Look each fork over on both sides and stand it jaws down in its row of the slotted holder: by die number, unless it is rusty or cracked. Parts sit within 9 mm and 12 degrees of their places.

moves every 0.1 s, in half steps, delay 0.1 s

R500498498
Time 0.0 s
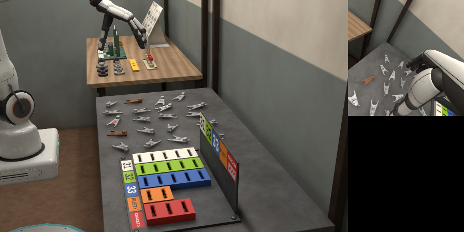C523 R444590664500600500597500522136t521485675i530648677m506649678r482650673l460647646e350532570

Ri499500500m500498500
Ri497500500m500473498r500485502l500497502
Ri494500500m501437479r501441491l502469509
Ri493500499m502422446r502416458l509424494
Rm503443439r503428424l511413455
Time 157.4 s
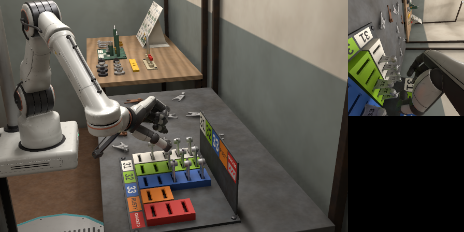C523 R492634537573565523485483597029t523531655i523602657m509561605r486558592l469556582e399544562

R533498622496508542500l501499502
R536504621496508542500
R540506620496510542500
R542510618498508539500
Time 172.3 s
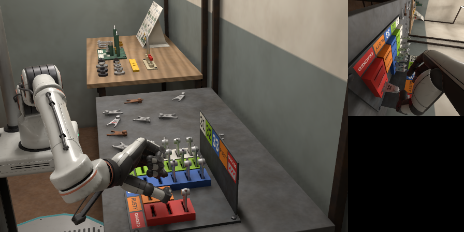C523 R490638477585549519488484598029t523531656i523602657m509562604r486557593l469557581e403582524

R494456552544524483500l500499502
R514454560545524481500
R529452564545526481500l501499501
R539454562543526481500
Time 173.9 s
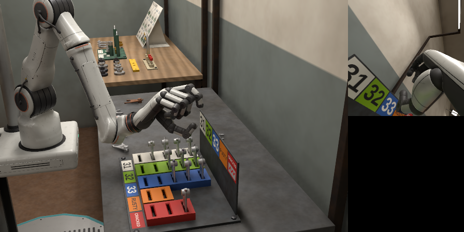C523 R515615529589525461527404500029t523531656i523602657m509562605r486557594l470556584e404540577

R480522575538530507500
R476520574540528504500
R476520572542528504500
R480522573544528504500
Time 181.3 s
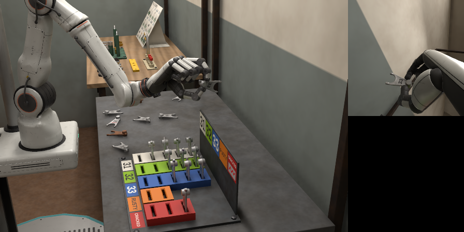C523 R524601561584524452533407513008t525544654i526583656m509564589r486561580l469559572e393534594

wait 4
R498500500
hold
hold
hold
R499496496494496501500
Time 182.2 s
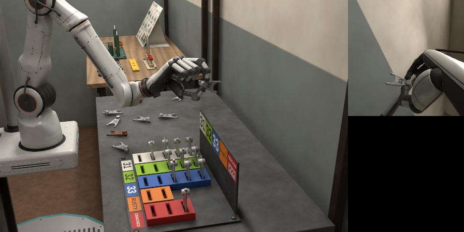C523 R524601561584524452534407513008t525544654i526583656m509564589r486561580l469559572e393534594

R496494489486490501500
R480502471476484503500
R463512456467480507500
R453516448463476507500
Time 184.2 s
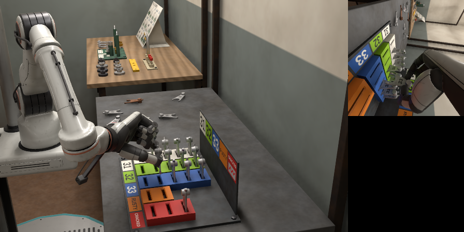C523 R486638512584552519484490598008t525544654i526583656m509564589r486561580l469559572e398552547

hold
hold
hold
hold
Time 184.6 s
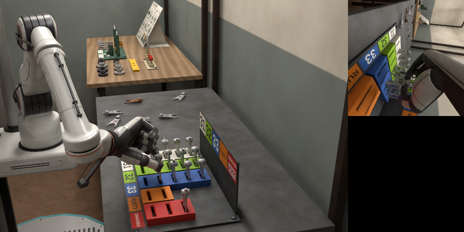C523 R486641511583553518483493598008t525545654i526583656m509564589r486561580l469559572e399553546

hold
hold
R501496504
Rt503511496
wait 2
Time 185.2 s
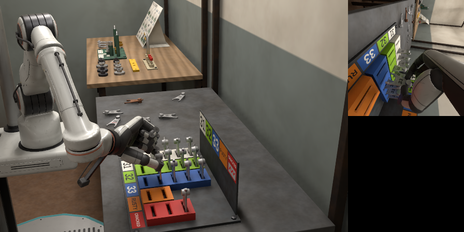C523 R487641512583553518483493598008t526545654i526583656m509564589r486561580l469559572e399553547

R498500500498500500500
R498504500496500499500
R496508501
R498508500
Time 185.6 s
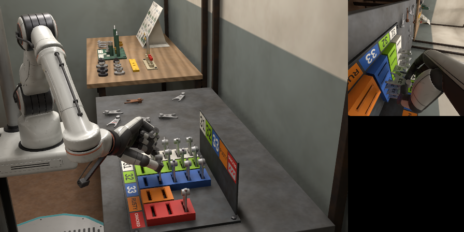C523 R487641511583553517483495598008t527545654i526583656m509564589r486561580l469559572e399553547

R498508500498500500500
R498510502
R499510504
R500510502
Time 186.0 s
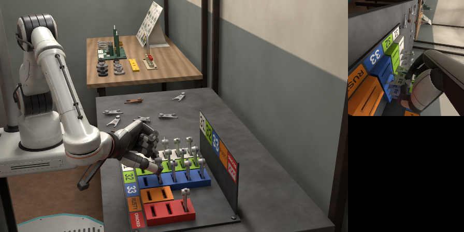C523 R486644511583553517483496598008t527545654i526583656m509564589r486561580l469559572e399553546

R500508502
R498508502
R498508502
R498510500
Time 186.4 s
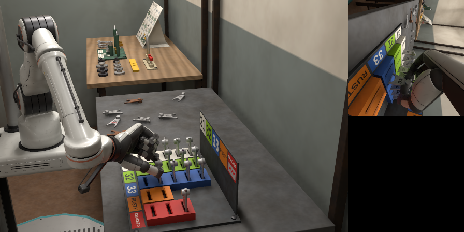C523 R487646511583553517483496598008t527545654i526583656m509564589r486561580l469559572e400554546

R498510500
R498510502
R498506502
R498502502
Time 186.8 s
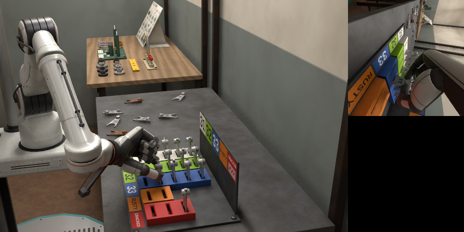C523 R487649511583553517483496598008t526545654i526583656m509564589r486561580l469559572e400555545

hold
hold
R500502502t501506498i501494497
Rt500501500i500499500
Rt500499500i500501500
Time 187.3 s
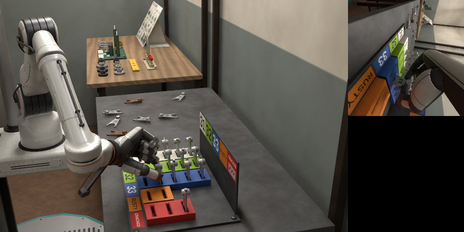C523 R486649511583553517483496598008t526545654i526584657m509564589r486561580l469559572e400555545

Rt500498500i500501500
Rt501498500i500501500
Rt501497500i500502500
Rt500492500i499510499m500499505r500498503l500499502
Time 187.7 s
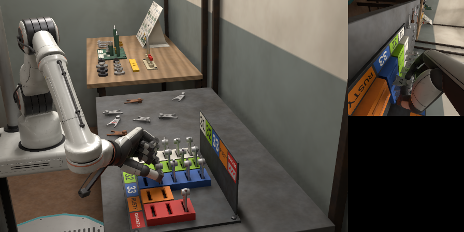C523 R486649511583553517483496598011t526542655i525586657m509564589r486561580l469559572e400555545

R496496501t497488502i498516499m500499508r500497509l501497508
R487484498t497490503i498514500m500499508r500499507l500499506
R475472499500500502500t498496501i499507501m499500509r500499504l501499504
R460466514507506513500t499500499m499499508r500500503l501498504
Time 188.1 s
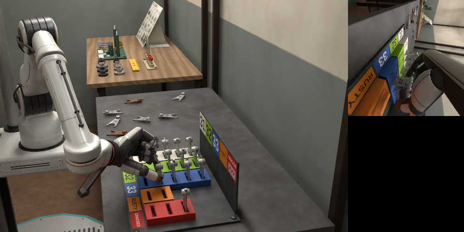C523 R486648511583553517483496598029t524532656i524600656m509563596r486558587l469557578e400555545

R452468534511512524500m500499507l501498504
R458480555513518536500r500500503l501499505
R467494570517522546500m500500502r500500503
R469502580518524547500r500500503
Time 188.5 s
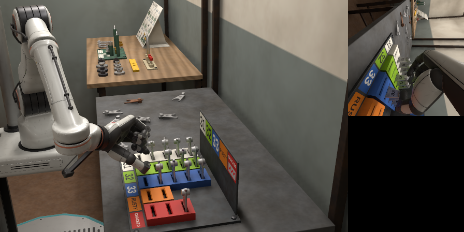C523 R476643517574566514494487599029t523531655i524602657m509562605r486558590l470555582e394546554

R467502582514524548500
R466502584514524548500r500499502
R468504584514526548500
R468508586514526548500
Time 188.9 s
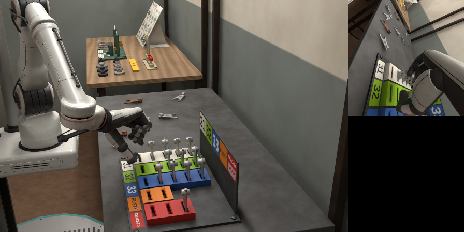C523 R468645535548587510519478596029t523531655i524602657m509562605r486558593l470555584e389538569

R472512585513524546500
R475516580516524548500
R478518576518526547500
R481522569518526547500
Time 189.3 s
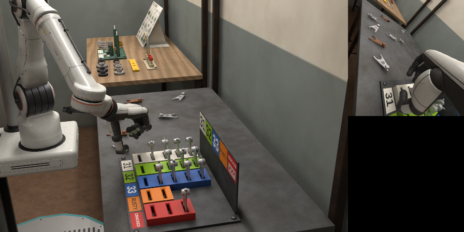C523 R460648553516598513545482587029t523531655i524602657m509562605r486557594l470555584e385534580

R486524562517524546500
R490526553517526546500
R492526540515526542500
R495524525510520529500
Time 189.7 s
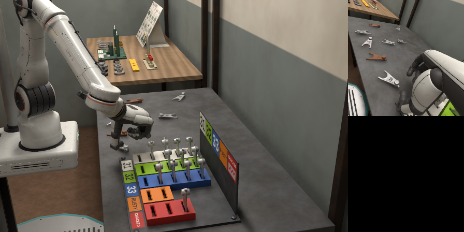C523 R455654567484596525566492574029t523531655i524602657m509562605r486557594l470555584e388535581

R497522515507512517500
R497512507
R498502500500502500500
hold
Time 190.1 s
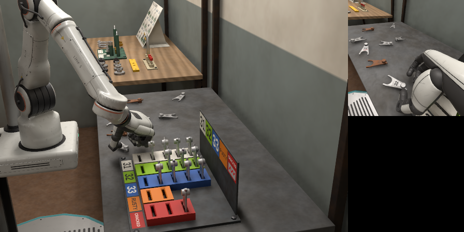C523 R454658571472590532574499567029t523531655i524602657m509562605r486557594l470555584e392536579

R500498500
hold
R500500500
hold
R500502498
hold
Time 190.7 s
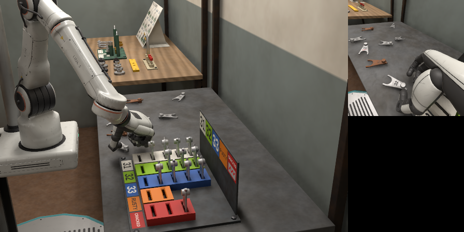C523 R454658571472591532575499567029t523531655i524602657m509562605r486557594l470555584e392536579

hold
hold
R495506507t501505499i500495499
R491514514
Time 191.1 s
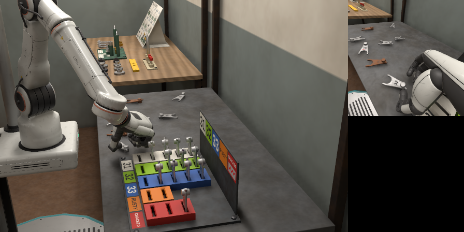C523 R454658571472591532575499567029t523532655i524602657m509562605r486557594l470555584e392536579

R489522516
R489524515t501505500i501495500
R492522510i501495500
R493516507i500495500
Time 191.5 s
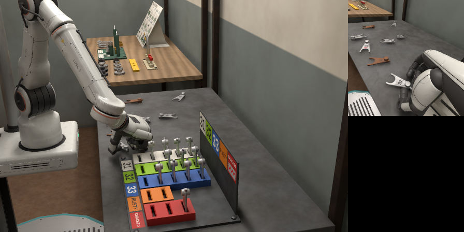C523 R451663574472591532575499567019t524538655i524595657m509562605r486557594l470555584e392536578

Rt500502500i500495500
Rt500502500i500495500
Rt500502500i501495500
R500500500t500503500i501495500
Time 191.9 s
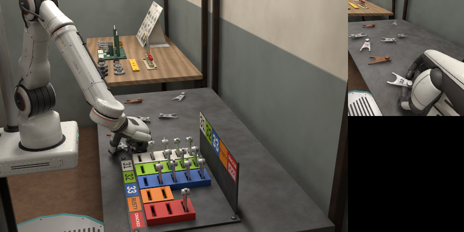C523 R451665575472591532575499567013t524541655i525590657m509562605r486557594l470555584e393536578

Rt500503500i501495500
Rt500504500i500495500
Rt500500499i500498499
Rt500504498i500495497m500500497r500501497l500501498
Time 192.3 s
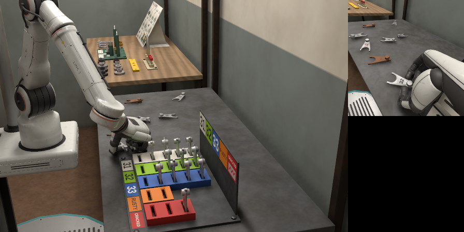C523 R451665575472591532575499567009t525543655i525586657m509562605r486557594l470555584e393536578

Rt501507496i502492495m500500495r500500496l501500496
Rt501509496i502491495r500500496l501501496
Rt501511496i502490496m500500495r500500496l501501496
Rm500500496r500500496l501501496
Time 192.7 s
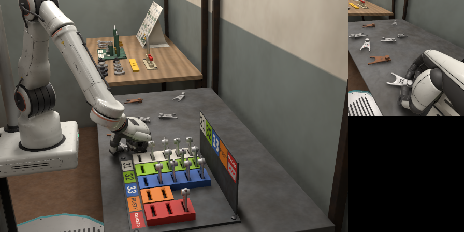C523 R451665575472591532575499567007t525544654i526584656m509562600r486557590l470556580e393536578

Rm500500496r500501496
Rm500500496r500501496l500501497
Ri501490495m500500496r500501496l500501497
Rm500500496r500501496l500501497
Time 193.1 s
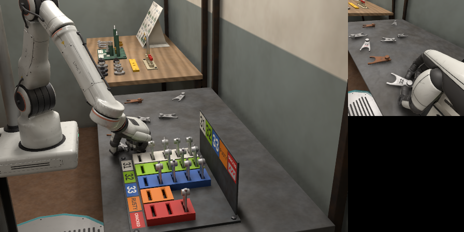C523 R451665575472591532575499567007t524544654i526584656m509562595r486558585l470557576e393536578

Rm500500496r499501496l500501497
R498498500
Rt502511496m500501497r499502498l500501498
hold
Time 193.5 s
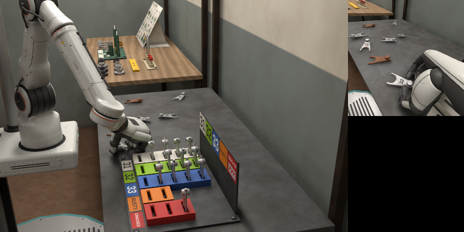C523 R451665575472591532575499567007t524544654i525584656m509562591r486558581l469559573e393536578

hold
R501486496497498495500m500501500r500502499
R504470487493494487500
R506456470485492475500
